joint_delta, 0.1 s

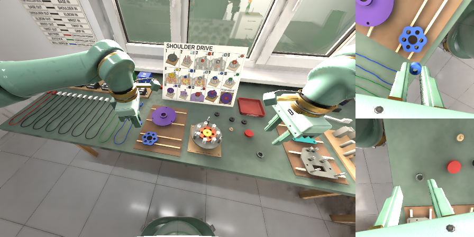R joints 140 71 -121 132 -112 102 -64, 406 -303 172, -1 0 -100, 100 0 -1, 40. L joints 106 39 -86 116 -126 114 -43, 470 143 158, 0 0 -100, -99 -14 0, 17. Torso joints 190. Base. Head 0 51. Camera 212 -1 495, 63 0 -78, 0 -100 0

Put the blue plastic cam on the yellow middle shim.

R499499500499501499500500 L500500500498500500499495 B493448524
